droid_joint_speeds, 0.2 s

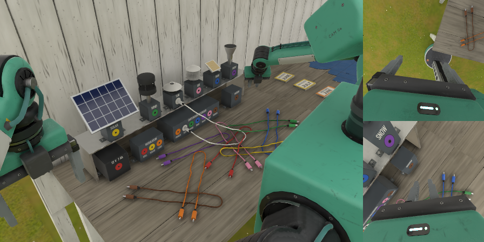R joints 106 75 -121 92 63 -63 75, 613 -635 179, 34 -38 -86, -74 -67 0, 24. L joints 121 74 -86 118 -66 115 -130, 413 388 454, 0 0 -100, 0 -100 0, 110. Torso joints 723. Base. Camera 18 453 814, 58 -58 -57, -73 -68 -5

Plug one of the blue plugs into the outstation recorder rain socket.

[-0.26, 0.20, -0.01, -0.21, -0.06, 0.13, 0.26, 0.78, 0.00, 0.00, 0.00, 0.00, 0.00, 0.00, 0.00, 0.00, 0.000, 0.000, 0.000, 0.00]
